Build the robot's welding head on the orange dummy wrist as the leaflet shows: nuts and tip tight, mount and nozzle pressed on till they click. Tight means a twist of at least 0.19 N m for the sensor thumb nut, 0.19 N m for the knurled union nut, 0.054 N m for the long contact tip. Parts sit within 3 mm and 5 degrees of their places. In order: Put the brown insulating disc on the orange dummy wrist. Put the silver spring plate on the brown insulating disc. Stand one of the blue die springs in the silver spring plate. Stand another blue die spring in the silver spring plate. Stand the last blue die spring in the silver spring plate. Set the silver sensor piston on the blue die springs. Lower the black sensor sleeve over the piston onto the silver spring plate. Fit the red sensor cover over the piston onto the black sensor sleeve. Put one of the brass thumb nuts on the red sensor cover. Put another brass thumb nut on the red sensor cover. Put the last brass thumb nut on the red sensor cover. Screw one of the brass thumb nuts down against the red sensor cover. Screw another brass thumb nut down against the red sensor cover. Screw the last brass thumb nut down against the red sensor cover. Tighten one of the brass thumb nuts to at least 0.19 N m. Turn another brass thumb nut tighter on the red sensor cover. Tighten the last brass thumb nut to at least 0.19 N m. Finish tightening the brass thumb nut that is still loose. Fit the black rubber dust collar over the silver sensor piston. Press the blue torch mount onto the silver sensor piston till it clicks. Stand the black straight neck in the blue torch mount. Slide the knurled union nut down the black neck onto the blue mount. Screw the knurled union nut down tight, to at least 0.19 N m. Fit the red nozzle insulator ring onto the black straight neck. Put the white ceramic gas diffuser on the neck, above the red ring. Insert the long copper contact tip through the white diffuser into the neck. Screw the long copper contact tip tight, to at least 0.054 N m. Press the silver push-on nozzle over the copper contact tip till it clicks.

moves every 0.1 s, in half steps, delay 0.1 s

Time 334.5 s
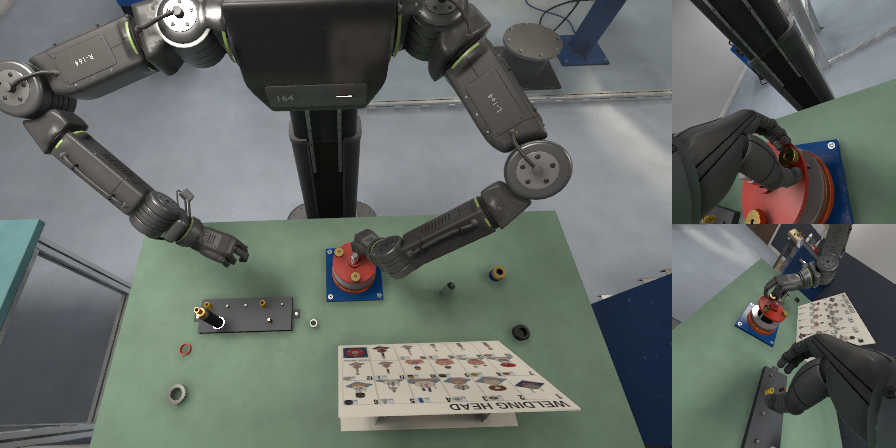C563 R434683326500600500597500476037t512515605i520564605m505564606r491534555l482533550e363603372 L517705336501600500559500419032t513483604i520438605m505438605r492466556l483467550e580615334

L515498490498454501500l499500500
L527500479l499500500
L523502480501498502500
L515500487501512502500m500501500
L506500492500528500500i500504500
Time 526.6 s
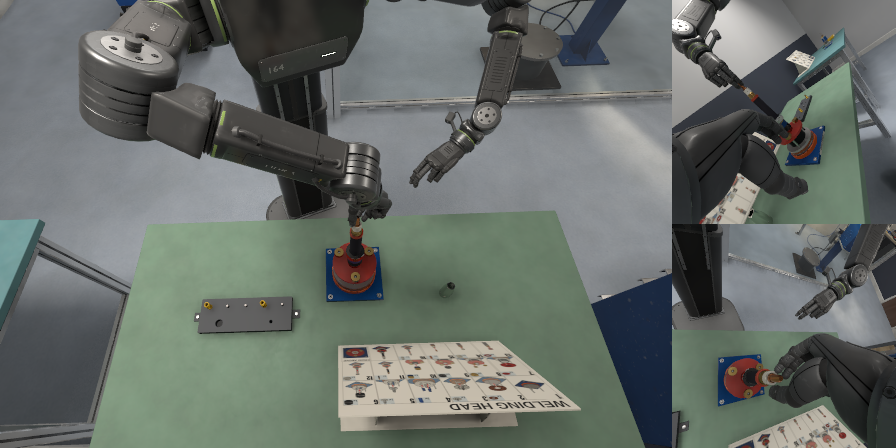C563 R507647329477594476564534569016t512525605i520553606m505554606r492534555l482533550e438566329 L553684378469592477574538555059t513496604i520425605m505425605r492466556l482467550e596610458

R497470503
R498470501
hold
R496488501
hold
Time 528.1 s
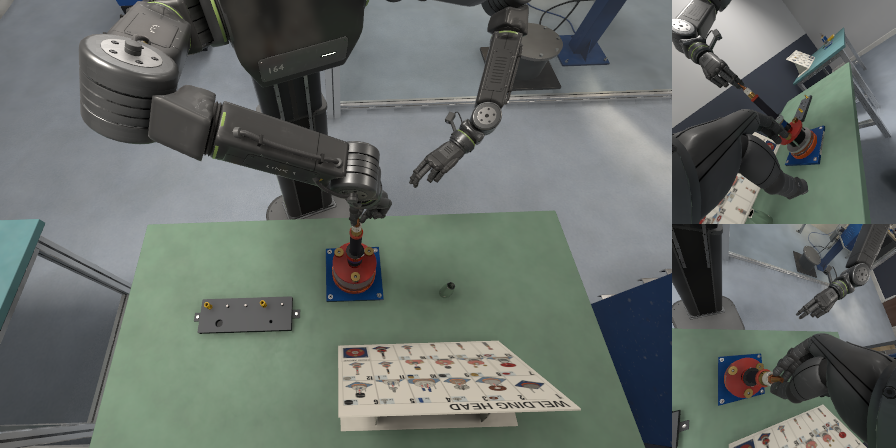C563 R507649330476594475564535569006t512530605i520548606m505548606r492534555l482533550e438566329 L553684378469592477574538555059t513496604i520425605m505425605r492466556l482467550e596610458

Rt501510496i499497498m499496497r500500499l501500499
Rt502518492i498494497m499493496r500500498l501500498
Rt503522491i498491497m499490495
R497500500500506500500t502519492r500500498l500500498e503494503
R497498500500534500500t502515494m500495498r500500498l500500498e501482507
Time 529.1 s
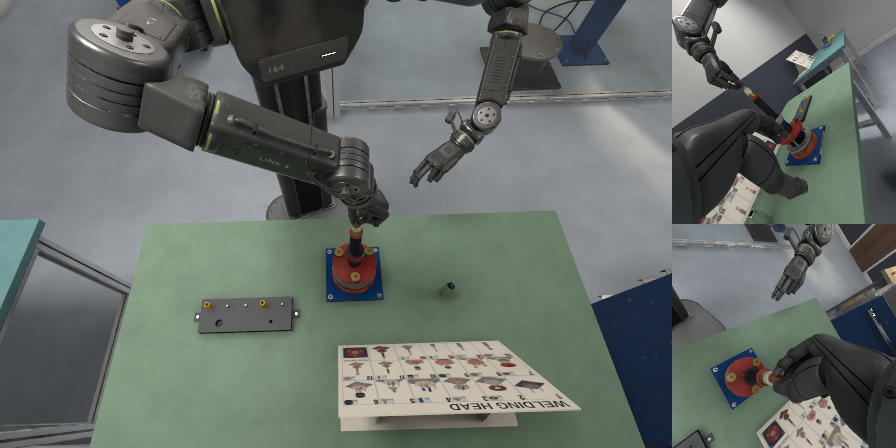C563 R507649329467594489589535529001t511533604i520547605m505546604r492534550l483533546e437563330 L553684378469592477574538555059t513496604i520425605m505425605r492466556l482467550e596610458

R497500500502612499500t505518492m500492496r500501498e487502498
R497498500502606499500l500501499e496496501
R498498501499578498500t506517493
R498498501499546498500
Rr499501499l500501499
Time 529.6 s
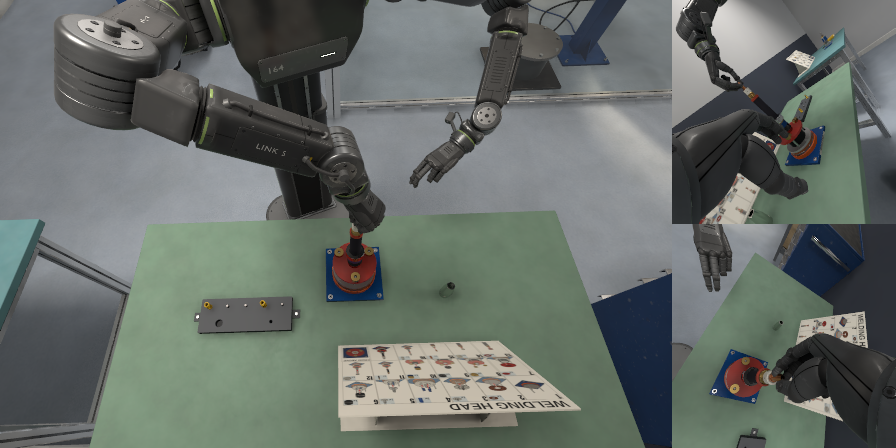C563 R507649330468594512588534468000t508536603i521547605m505546604r492535548l482534544e435562330 L553684378469592477574538555059t513496604i520425605m505425605r492466556l482467550e596610458

hold
hold
hold
R496500501501534502500t507516493e502510496
R496500501501568502500t507517492i497491496
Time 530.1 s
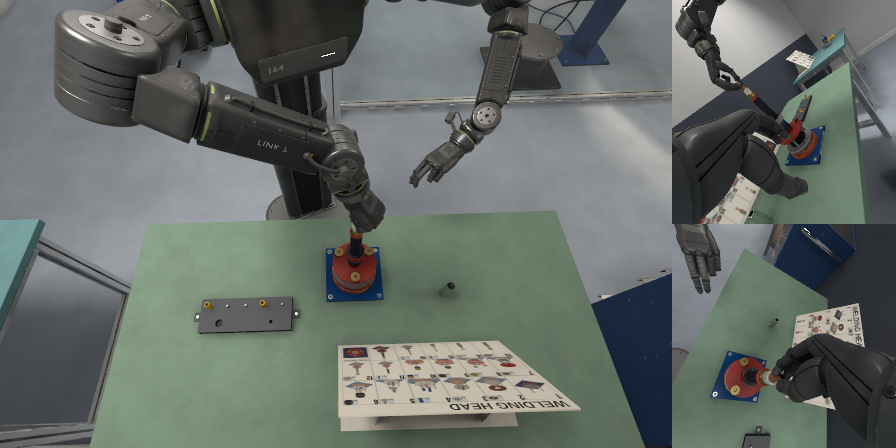C563 R507649330469594513586534463000t508536603i521547605m505546604r491536547l482535543e435561330 L553684378469592477574538555059t513496604i520425605m505425605r492466556l482467550e596610458

R496500501501596502500t507518492i496490496m499490496
R496500501500600500500m499489495
R496498501500576500500
hold
R497498500500520500500
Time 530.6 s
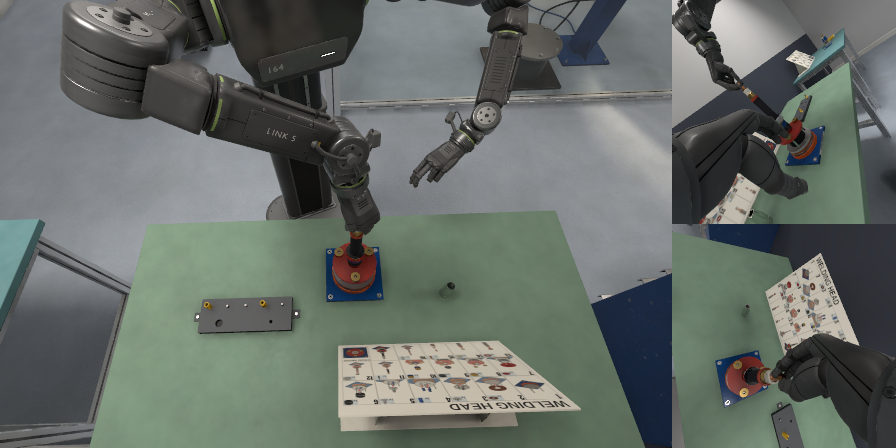C563 R507649330480594528554535423000t507539602i521545605m505547605r491536547l482535543e438560331 L553684378469592477574538555059t513496604i520425605m505425605r492466556l482467550e596610458

hold
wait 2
Ri497491496
Rt508509496i498495497m500492496r500500501l500500501
Rt507497501i499502500m500500499r500499505l501499505
Rt506488503i500507501m500505501l500499504
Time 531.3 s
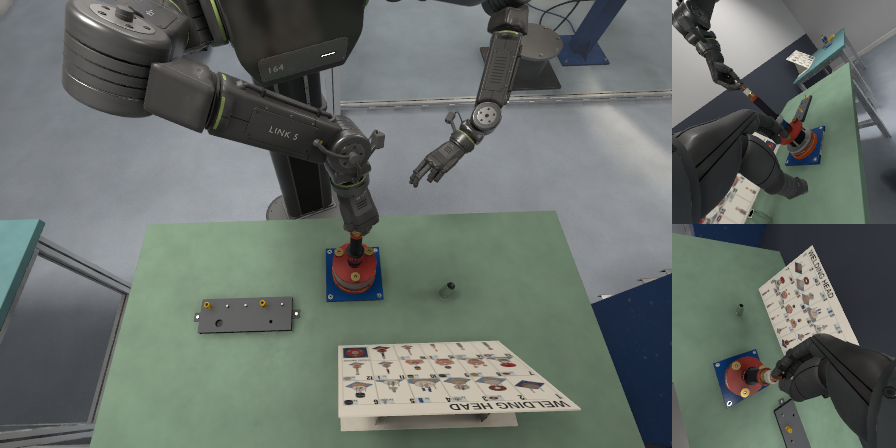C563 R507649330481594529550535420000t506539602i521545604m505548604r491536548l482535543e438559332 L553684378469592477574538555059t513496604i520425605m505425605r492466556l482467550e596610458

Rt506487503i500508501m501505501r500499506l501498505
Rt503489502i500507501m501505502l500499503
Rt501495500i499506500m501504501r500499503
Rt500499500l500500501
Ri498504500m501503501
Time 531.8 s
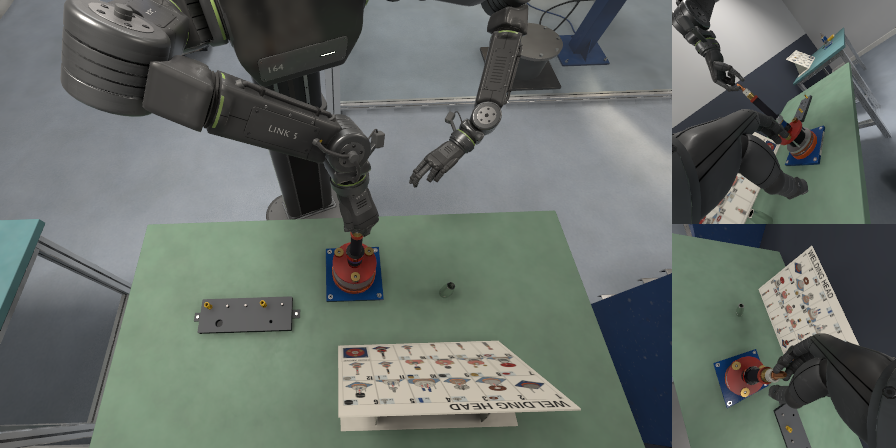C563 R507648330482594529550535420015t513525604i521552605m505552605r491534555l482533549e438559332 L553684378469592477574538555059t513496604i520425605m505425605r492466556l482467550e596610458

R498494501m502503501
R497482503i499499500m501501500
R497474503i500498500m500499500
R494470502i501497500m499498500
R496470501
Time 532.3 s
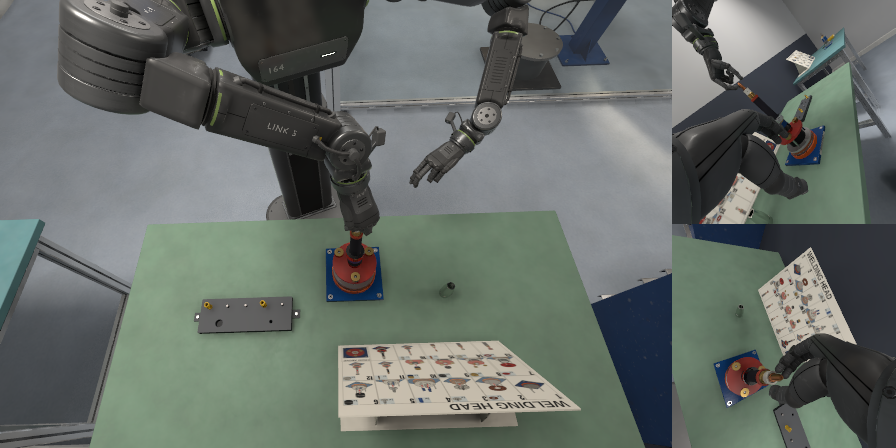C563 R507646330482594529550535420016t513526604i519554605m506554605r491534555l482533550e438558332 L553684378469592477574538555059t513496604i520425605m505425605r492466556l482467550e596610458

R496472501
R498478501
hold
hold
hold
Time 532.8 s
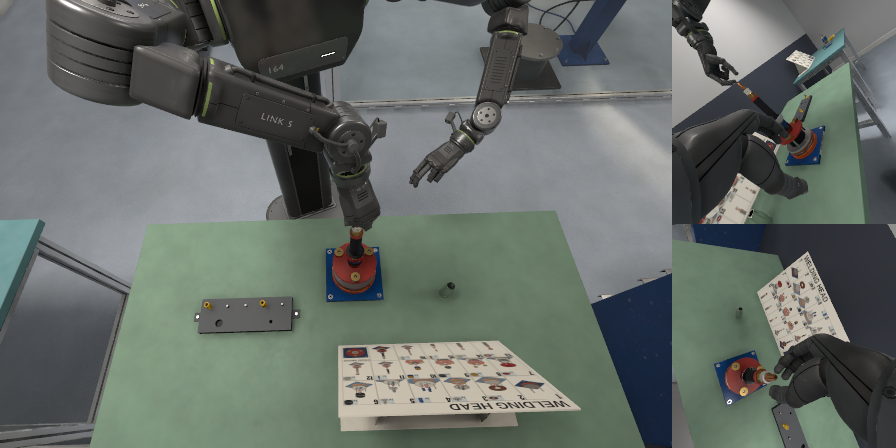C563 R507642330482594529550535420015t513526604i520553605m505553605r491534555l482533550e436556333 L553684378469592477574538555059t513496604i520425605m505425605r492466556l482467550e596610458

hold
R500478494m500499500 L504498478503490497500t500497500i500502500m500503500
R498462486499496498500 L512498450505480493500t500495500i500504500m500505500
R468482472495480494500e455496497 L522498412509466489500t500495500i500504500m500505500
R432518464491462492500e416526483 L530498382514454485500t500495500i500504500m500504500
R399556460488448489500e381560473 L534496359517444486500t500497500i500501500m500501500
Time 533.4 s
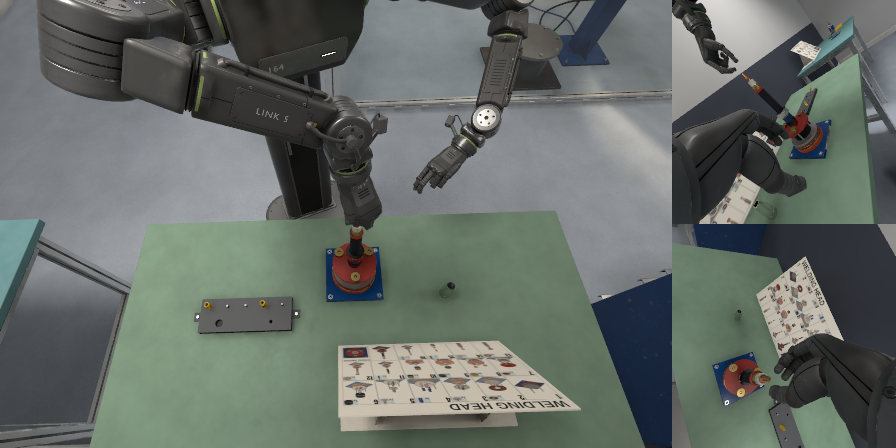C563 R506638328482594528552534422014t513526604i520553605m505552605r491534555l482533550e433555333 L555684372474594478570534562051t513492604i520428605m505430605r492466556l482467550e596612456

R385578462488440486500e355596473 L537492347518440484500t500487499i500506500m500506499r500500498l501500498
R379590473487438485500e341618484 L538490343517438486500t500499500i500501500m500501500r499500500l501500500
R378596487488436484500e341626503 L541490340517438486500t500489498i500507499m500506499r500500499l500500499
R376598507490436482500e338628527 L545496342518436487500t500505501i500499500m500498501r500500501l500500501
R376598522490434482500e348618547 L545508344521434490500t500505500i500499500
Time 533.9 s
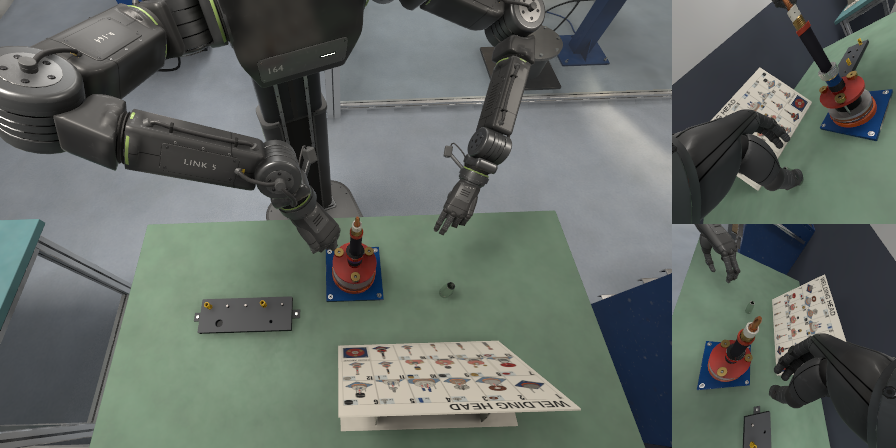C563 R486652321482598513581522446014t513526604i520553605m505552605r491534555l482533550e406572329 L563685343490598485544518588038t513484604i520433605m505434605r492466555l482467550e596617436

R380598538491436481500e358602562 L541534358522434492500
R383596548493436480500e378584573 L536564379520440493500t500503500m500499500
R388594557496438480500e397570576 L523596419516452494500
R395588562497440481500e414558575 L510616457512466495500
R412574557497450484500e436538561 L504614486
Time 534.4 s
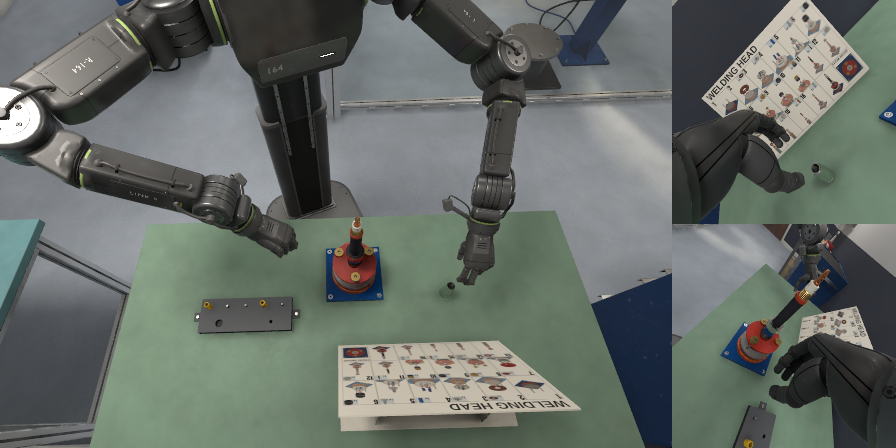C563 R462672327492600502599508486014t513526604i520553605m505552605r491534555l482533550e378592341 L570693317498600497506503600044t513489604i520432605m505432606r492466556l482467550e586626412

R431556546497460487500 L502596499
R458536531 L500562503
L500534503
R492506507502494499500
hold
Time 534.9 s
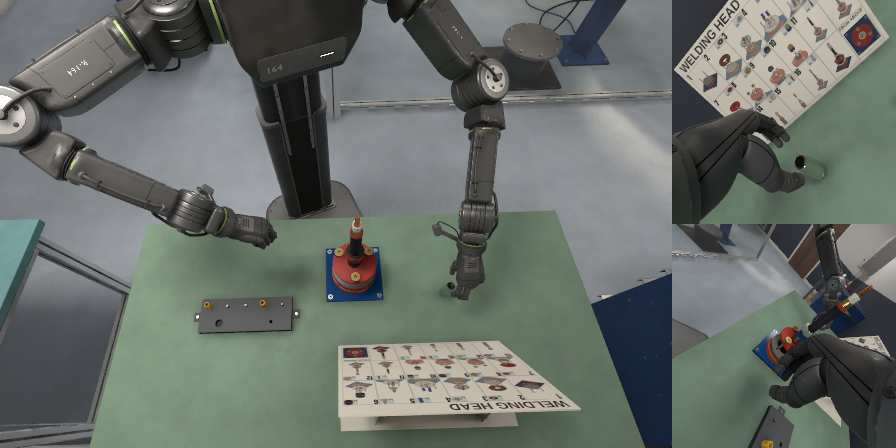C563 R450683335500600499599500511014t513526604i520553605m505552605r491534555l482533550e369597350 L571710315499600500498500600044t513489605i520432605m505432605r492466556l482467550e577634405

hold
L501500504
hold
L500502503
L498516504
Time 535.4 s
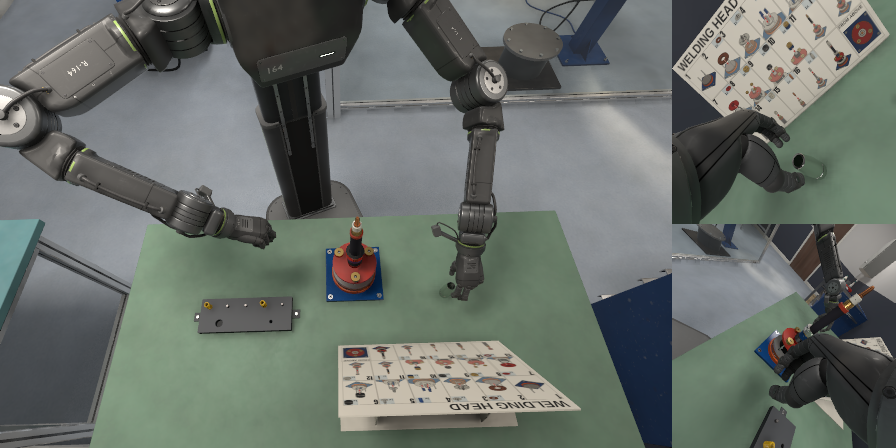C563 R449683335500600500599500512014t513526604i520553605m505552605r491534555l482533550e369597350 L571711315500600500498500600044t513489605i520432605m505432605r492466556l482467550e577634405

L498534504500498500500
L498550504
L498558504
L498556504
L498546501
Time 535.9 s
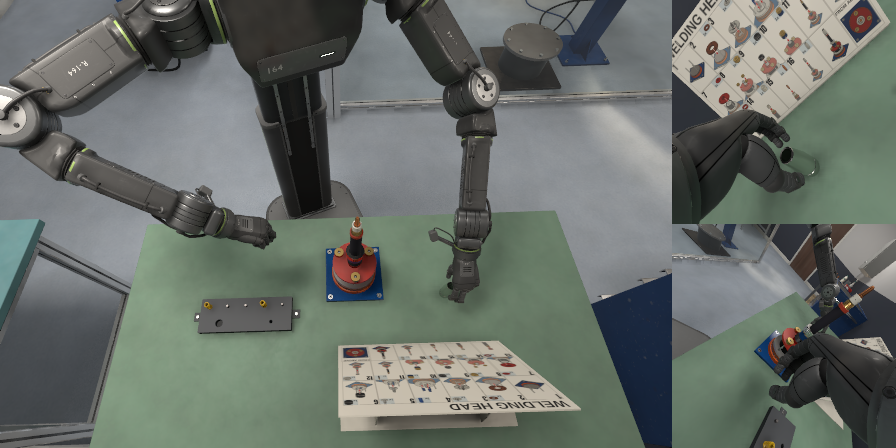C563 R449683335500600500599500512014t513526604i520553605m505552605r491534555l482533550e369597350 L571719315499600500497500600044t513489605i520432605m505432605r492466556l482467550e573637403

L498528501
L500514503
hold
Lt500497500i500503500m500503500
Lt500495500i500505500m500505500
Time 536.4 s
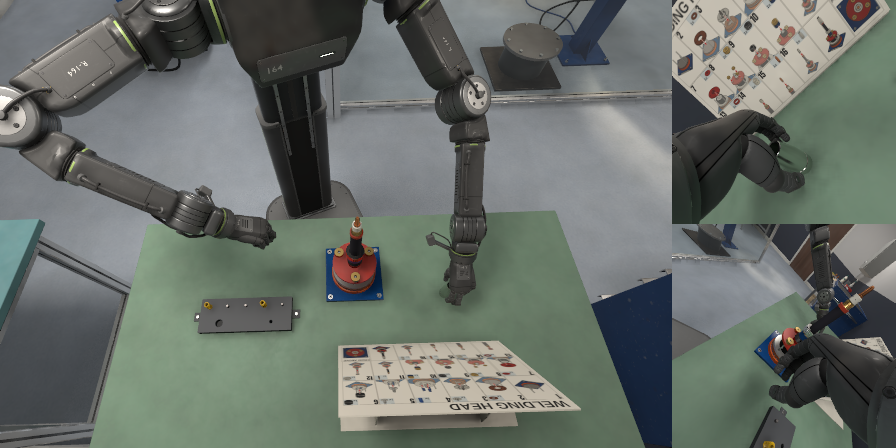C563 R449683335500600500599500512014t513526604i520553605m505552605r491534555l482533550e369597350 L571724315499600500497500600044t513489605i520432605m505433605r492466556l482467550e569639401

Lt500495500i500505500m500505500
Lt500495500i500505500m500505500
Lt500496500i500505500m500505500
Lt500496500i500505500m500505500
Lt500496500i500505500m500505500
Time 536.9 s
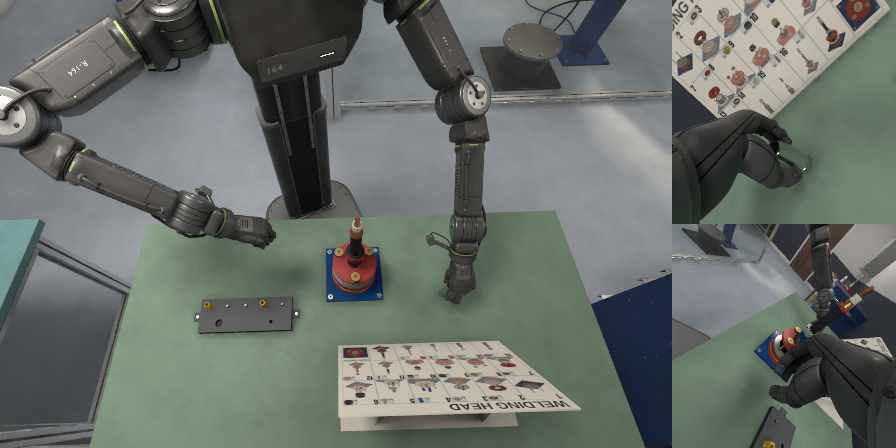C563 R449683335500600500599500512014t513526604i520553605m505552605r491534555l482533550e369597350 L571724315500600500497500600029t513482605i520440605m505441605r492466556l482467550e569639401

Lt500495500i500505500m500505500
Lt500499500i500501500m500501500
Lt500493498i500503499m500503498r500500499l500500499
Lt501487496i499505498m500505497r500500497l500500498
Lt501484496i499507498m500507497l501500498
Lt501486496l501500498
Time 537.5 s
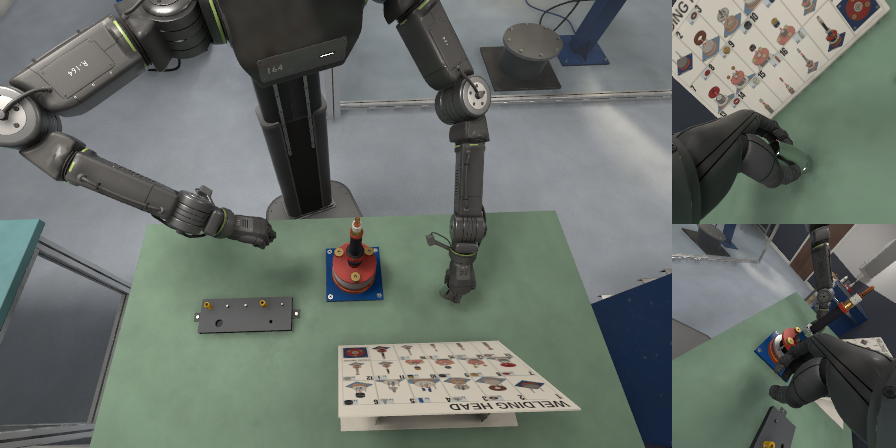C563 R449683335500600500599500512014t513526604i520553605m505552605r491534555l482533550e369597350 L571724315500600500497500600023t513479604i520443605m505444605r492466554l482467549e569639401

Li499508498m500507498r500500498l501500498
Lr500500498
Lt501486497r500500498l500500498
hold
Lr500500498l500500498
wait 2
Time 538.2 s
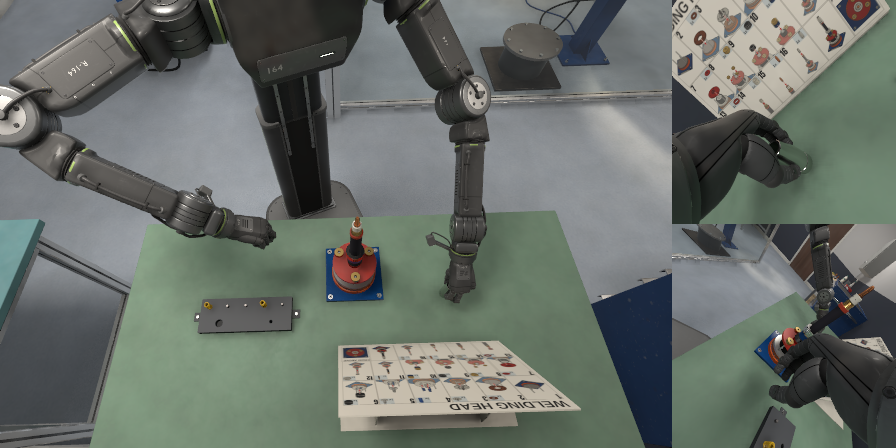C563 R449683335500600500599500512014t513526604i520553605m505552605r491534555l482533550e369597350 L571724315500600500497500600023t513479604i520443605m506444605r492467550l482467545e569639401

Lr500499498l500499499
hold
L497496503
hold
hold
Lr499499499l500499499
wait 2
L500480503
